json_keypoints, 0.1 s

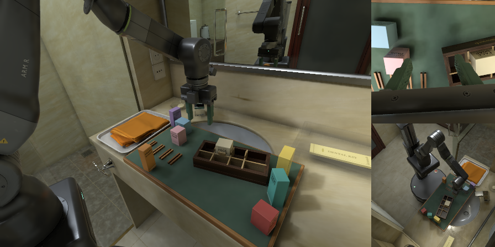R 596 -9 138, 0 -1 -100, 34 -94 1, 69. Camera 252 -449 463, 46 72 -52, 80 -59 -10
{"arm": {"points": [596.6, -8.5, 258.3, 581.4, 32.3, 138.0, 611.4, -51.0, 138.5]}}

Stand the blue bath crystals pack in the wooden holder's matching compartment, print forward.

{"arm": {"points": [595.9, 53.9, 255.0, 583.6, 96.7, 135.1, 606.6, 11.2, 134.9]}}
